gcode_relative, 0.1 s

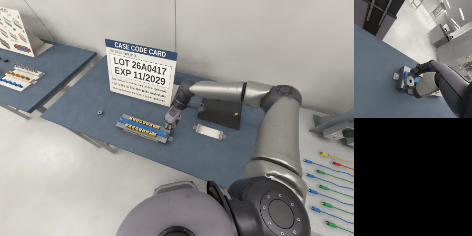R 406 -49 91, 0 1 -100, -53 85 1, 22, tips 12 22 104, 20 55 105, 6 57 106, -8 36 47. Base. Head -10 59. Camera 118 -14 645, 51 -9 -86, -18 -98 0

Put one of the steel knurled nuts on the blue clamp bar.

G91 G1 X-1.8 Y9.7 Z-1.3 A0.0 B0.0 C2.8 S6.1
M100 (thumb) 0.0 1.0 0.0
M100 (middle) 0.0 -1.0 0.0
